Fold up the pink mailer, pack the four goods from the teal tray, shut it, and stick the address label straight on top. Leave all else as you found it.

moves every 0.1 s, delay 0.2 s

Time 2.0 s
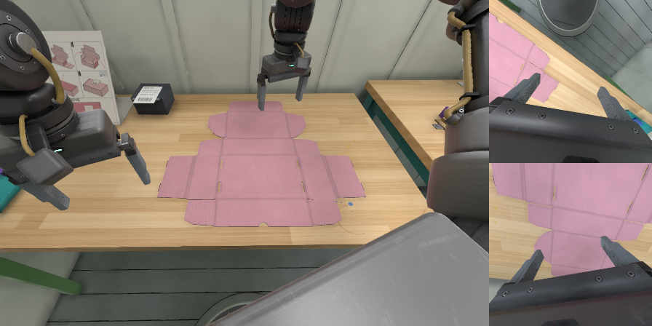C550 R524583376500600500407500462110e573503339 L443571296500600500408500462110e408469248 E477549

hold
E510500
E535500
E568500
E593500
E601500
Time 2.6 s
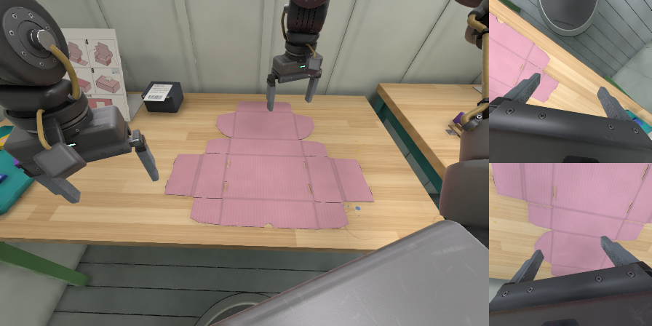C550 R535583373500600500405500469110e581503333 L448571300500600500405500469110e409469255 E482549

E586500
E555500
hold
hold
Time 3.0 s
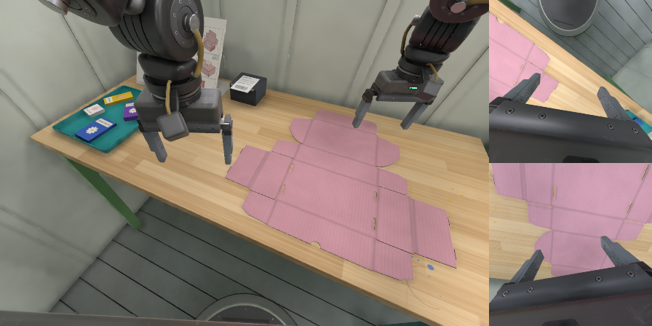C550 R591583345500600500401500511110e616503289 L481571314500600500401500511110e427469289 E506549

hold
hold
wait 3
R500497500 L500497500
R500493500e500493500 L500493500e500493500
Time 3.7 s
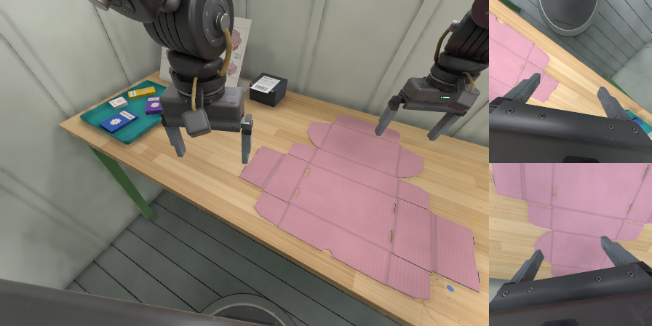C550 R595583342500600500401500515110e618503285 L484571315500600500401500514110e429469292 E508549

R500487500e500487500 L500487500e500486501
R499482500e501481500 L500482500e501481501
R500478499e500479500 L500478499e500479500
R500474499e499476499 L500474500e499477498
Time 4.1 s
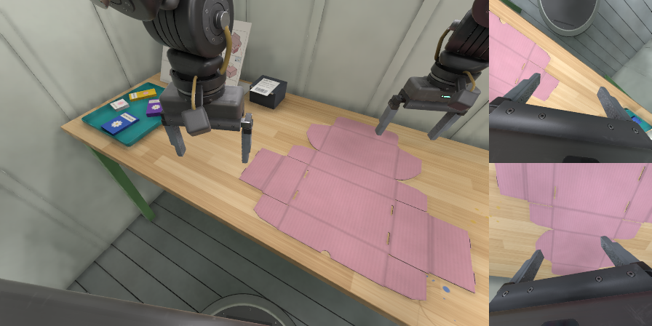C550 R595583342500600500401500515110e618502285 L484570315500600500401500514110e429469292 E508549

R500473500e499476499 L500473500e498477497
R499475500e499477500 L500476500e499478498
R500478500e500478500 L500478500e500479500
R500479500e500478500 L500479500e500478500
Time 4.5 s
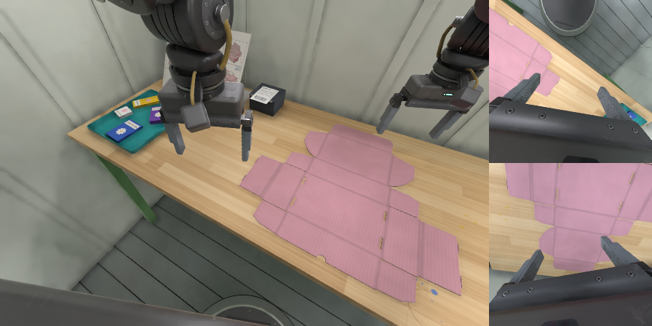C550 R595581342500600500401500515110e617502285 L484569315500600500401500514110e428469291 E508549

R500480500e500479500 L500480500e500479501
R500478500e500479500 L500479499e500479500
R500479500e500480500 L500479499e500479500
R500480500e500480500 L499480500e500479500
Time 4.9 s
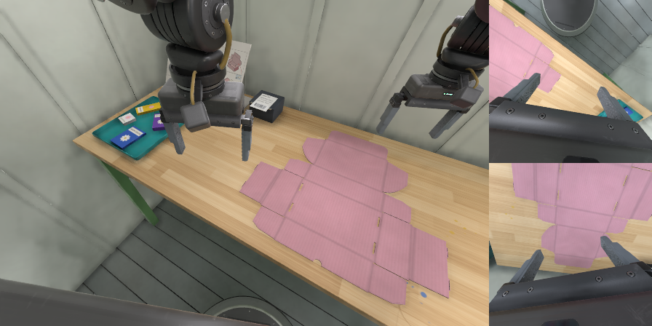C550 R595581342500600500401500515110e617502285 L484569315500600500401500514110e428469291 E508549

R500479500e500479500 L499480500e500479500
R500479500e500479500 L500479500e500479501
R499478500e500479500 L500478500e500479500
R499480500e500480500 L500480500e500479501
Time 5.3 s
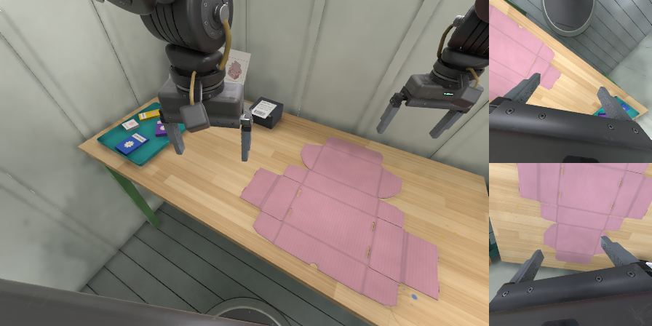C550 R595581342500600500401500515110e617503285 L483569315500600500401500514110e428470291 E508549

R500479500e500479500 L500479500e500479500
R500479500e500479500 L500479500e500479500
R500479500e500479500 L500479500e500479500
R500479500e500479500 L500479500e500479500
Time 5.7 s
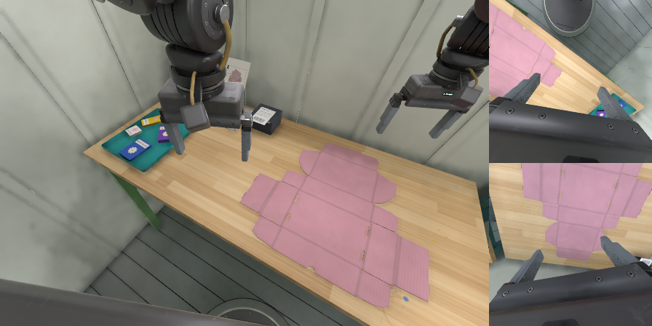C550 R595581342500600500401500515110e617502285 L484569315500600500401500514110e428469291 E508549

R500479500e500479500 L500480499e500479500
R500480500e500480500 L500480500e500479500
R500479500e500479500 L500479500e500479500
R500481500e501480500 L500480500e501479501
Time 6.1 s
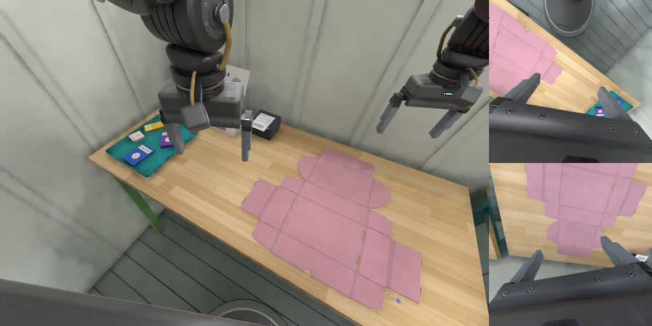C550 R595581342500600500401500515110e617502285 L484569315500600500401500514110e429469291 E508549

R500485500e502482501 L500485500e502481504
R500490499e502487501 L500491500e502486504
L500495500
R500499500
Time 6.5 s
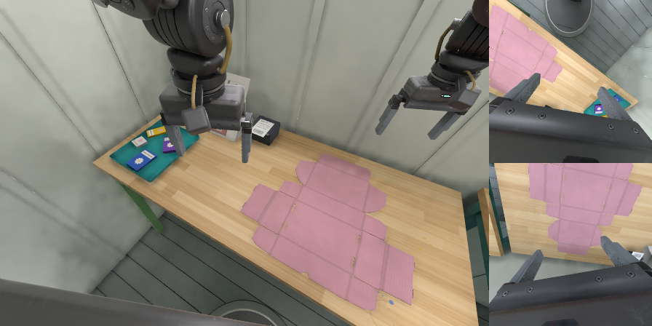C550 R595583342500600500401500515110e618503285 L484571315500600500401500514110e429470292 E508549

hold
hold
hold
hold
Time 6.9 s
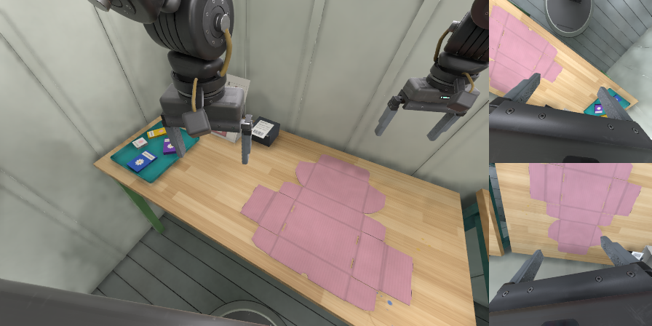C550 R595583342500600500401500515110e618503285 L484571315500600500401500514110e429470292 E508549

B500500502
B501500510
B503500522
R498500501 B505500534
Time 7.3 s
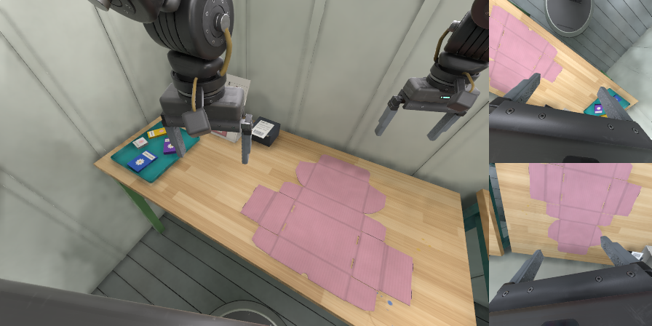C550 R595583342500600500401500515110e617503285 L483571315500600500401500514110e429469292 E508549

B507500545
R497500502 L497501502 B509500554
B509500562
B510501568
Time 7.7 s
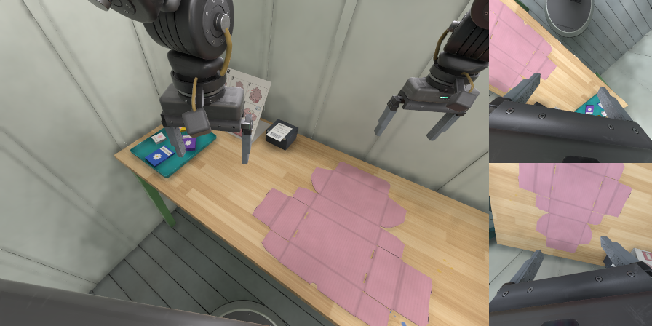C550 R594583342500600500401500515110e617503285 L483571315500600500401500514110e429470292 E508549

R499499499 L499499498 B511501573
B512501576
B511501577
B511501577
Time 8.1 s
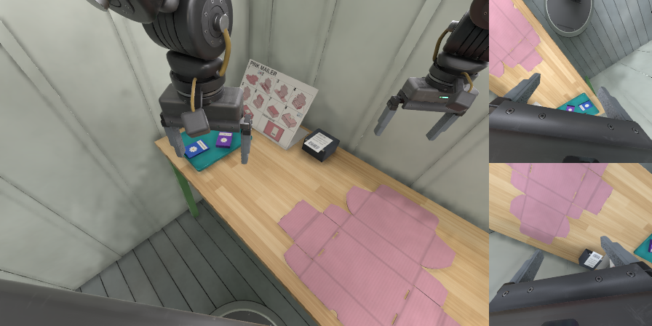C550 R594583342500600500401500515110e617503286 L483571315500600500401500514110e429469292 E508549

R499499500 B511501573
B511501568
B510501563
B508501554
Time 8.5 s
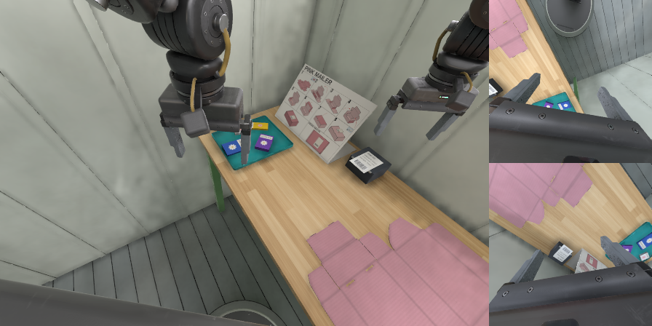C550 R594583342500600500401500515110e619503281 L483571315500600500401500514110e431469293 E508549

R501500499 B507500545
B505500534
R502500498 B503500523
L502499499 B502500511
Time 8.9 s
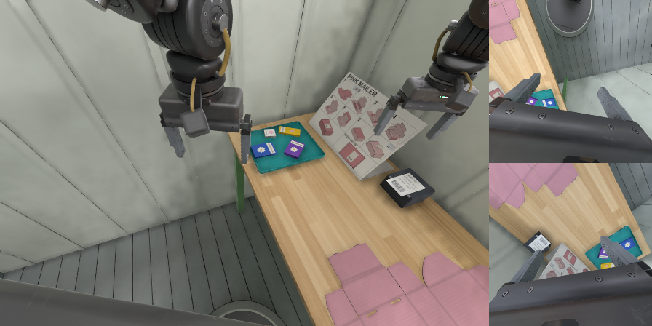C550 R594583342500600500401500515110e618503283 L483571315500600500401500514110e430469292 E508549

R502499498 B504500497
B512500483
B523500467
R503503503 L503501504 B533499453
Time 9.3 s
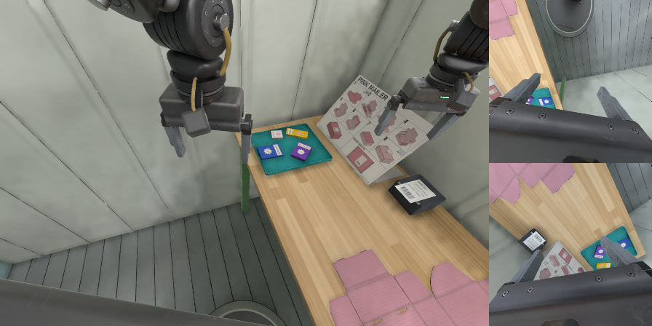C549 R595583342500600500401500515110e617503286 L484571315500600500401500514110e429470291 E508549

B541498441
R504502502 B548497433
B551497429
R502500499 B551497430
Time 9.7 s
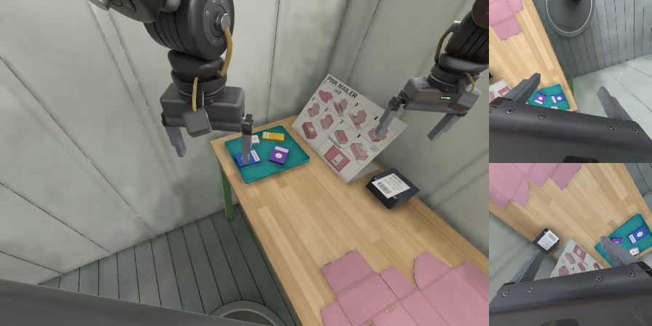C550 R595583342500600500401500515110e616503285 L484571315500600500401500514110e428469287 E508549

B550497431
L500500499 B545497438
B539498446
B530498460
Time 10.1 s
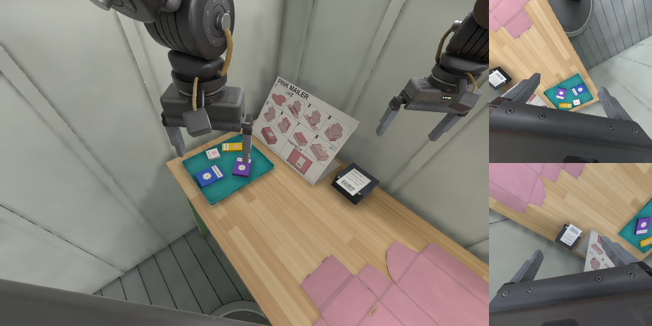C550 R595583341500600500401500515110e618503284 L484571315500600500401500514110e429469291 E508549

R499499498 B519499474
R497498497 B509499489
L496498495 B501499494
R496497497 B497499487
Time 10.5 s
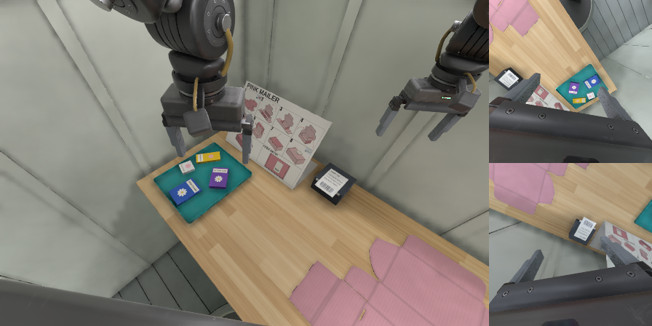C550 R595584341500600499401500515110e617503284 L484571315500600500401500514110e428469290 E508549

B495500475
B494500464
R505501500 L505500500 B493500455
B491500446
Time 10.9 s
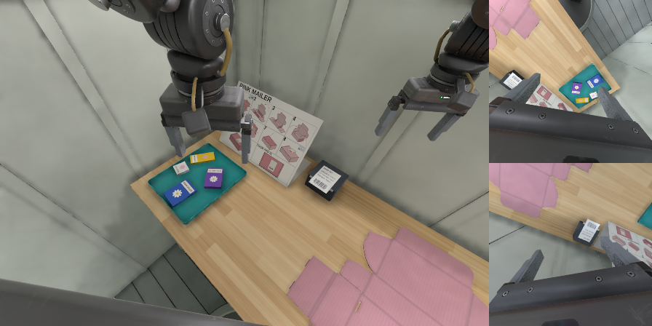C550 R595583342500600500401500515110e619503285 L484571315500600500401500514110e430470292 E508549

R501499498 B490500439
B489500432
B488500427
R500500499 B487500423
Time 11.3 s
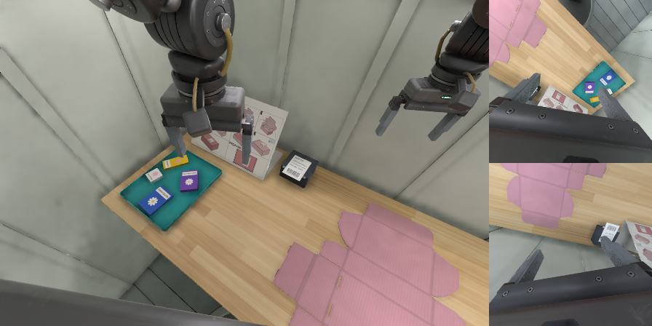C550 R595583341500600500401500515110e618503285 L484571315500600500401500514110e429470292 E508549

B487500420
L501500500 B487500418
B487501419
B487500420
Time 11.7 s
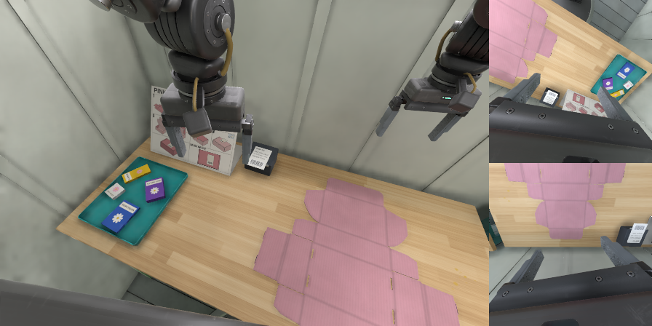C550 R595583341500600500401500515110e618503284 L484571315500600500401500514110e429470292 E508549

B487500424
B488500430
B490500437
B491500444
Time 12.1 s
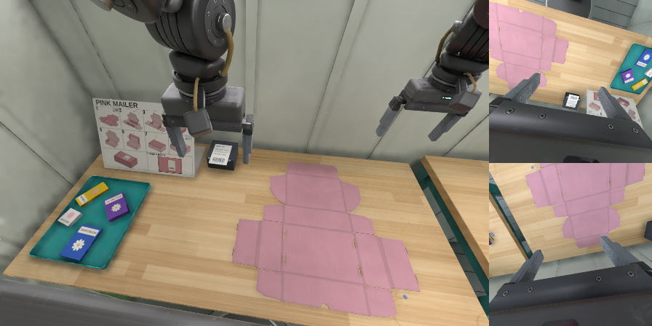C550 R595583341500600500401500515110e616503289 L484571315500600500401500514110e427470291 E508549

R499500501 B492500454
B494500463
L498500500 B496500474
R498500501 B497500486
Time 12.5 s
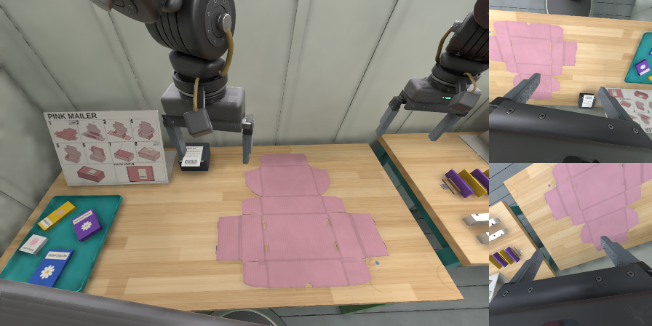C550 R595583341500600500401500515110e617503287 L484571315500600500401500514110e428470291 E508549

R497500502 L497500501
hold
hold
R500500500 L500500500
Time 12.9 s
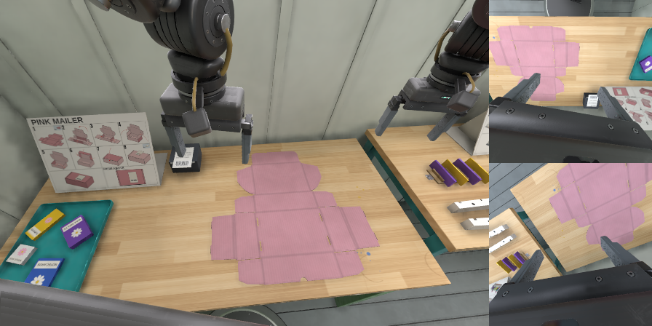C550 R594583342500600500401500515110e618503285 L483571315500600500401500514110e429470292 E508549

hold
hold
hold
hold
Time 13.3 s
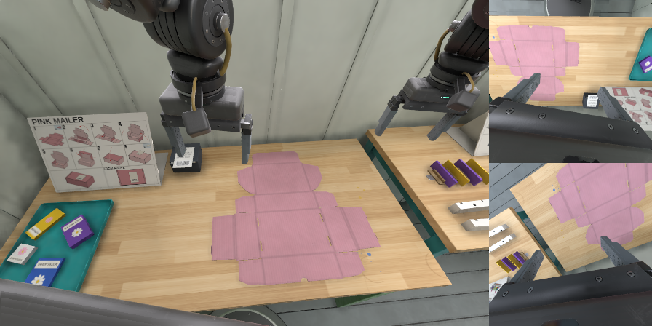C550 R594583342500600500401500515110e618503285 L483571315500600500401500514110e429470292 E508549

R498511502500484500460 L501513505500485500460e496515525
R496523503501467501460 L503526510499469499460e496528543
R496531505501458501460 L504535514499458499460e501531543
R496531506501457501460 L505537516499456499460e507525532
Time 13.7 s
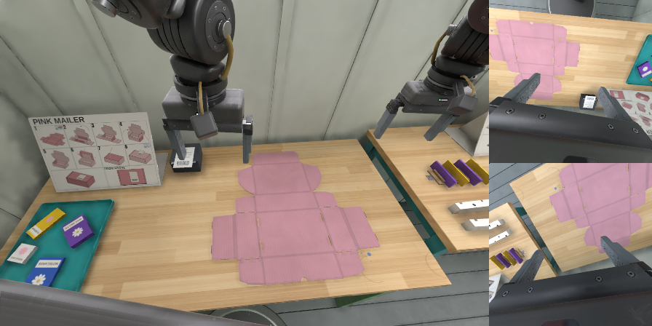C549 R594587343500600500400500492106e618505287 L484576317501600500400500493099e428475302 E508549

R496531503501455501460e505520509 L506538514499455499466e511525529
R496530502501456502473e506522510 L505536512499456498500e509525527
R496530502501456502500e507525510 L504536511500455498500
R496530504502456501500e504523510 L504537512500455499500
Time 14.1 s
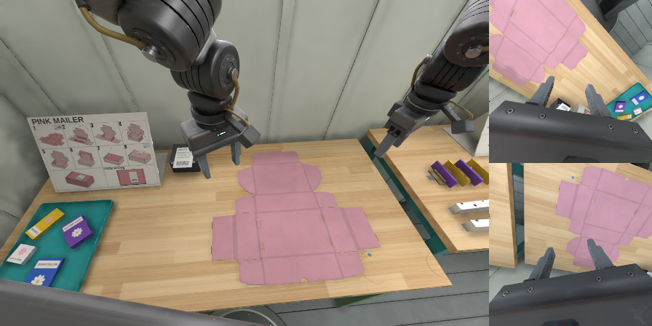C550 R592599343498600500419498441056e619509289 L486589322502600499419501441053e431483310 E508549

R495531504502456501500e503523509 L504537513499456499500
R495532504501456501500e501523510 L505538513499455499500
R496533503502456501500e501525510 L504539513499456499500
R495535503502457501500e500525510 L505541513499456499500
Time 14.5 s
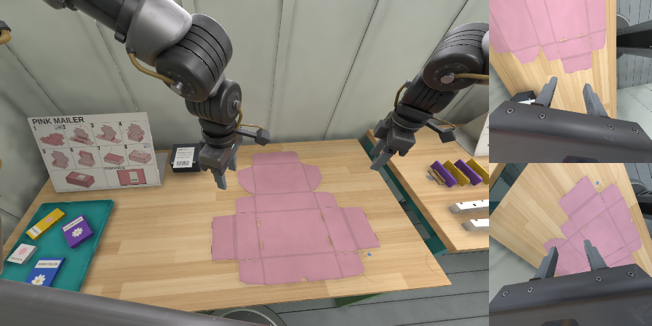C550 R591612345495600500470499405050e621519293 L488605327504600499470501405050e435495321 E508549

R495538503503456501500e499529511 L505545514498456499500e505545524
R495540504503456500500e497528511 L505546515498456499500e500553525
R495542505503456500500e495527511 L505548515498456499500
R495542504503456500500e495528510 L505548514498455499500
